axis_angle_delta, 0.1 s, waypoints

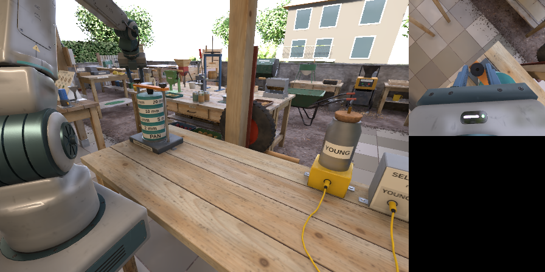R 598 348 301, 34 33 -88, 70 -71 0, 40. Base. Camera -32 -388 408, 79 46 -40, 50 -86 -1

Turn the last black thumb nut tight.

position: 0.0 -0.1 -0.1; rotation: -0.68 0.65 0.33 10.5
base: 0.0 0.0 0.0
